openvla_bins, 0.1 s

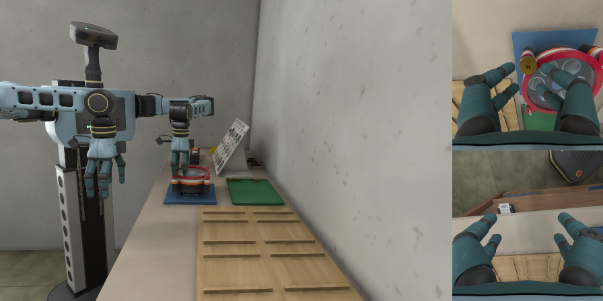R -321 94 672, -4 97 22, -1 -22 98, 87, tips 19 -52 131, 19 52 131, -19 52 131, -19 -52 131. L -174 76 945, -5 97 22, -4 -22 97, 36, tips 18 26 130, 19 -26 131, -19 -21 130, -19 22 130. Base. Camera 422, 5 -97 -23

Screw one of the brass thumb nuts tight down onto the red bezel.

128 128 128 128 128 128 200 128 128 128 128 128 128 128 128 128 128 128 128 128 127 131 130 97 121 80 128 128 128 128 128 128 128 128 128 128 128 128 128 128 128
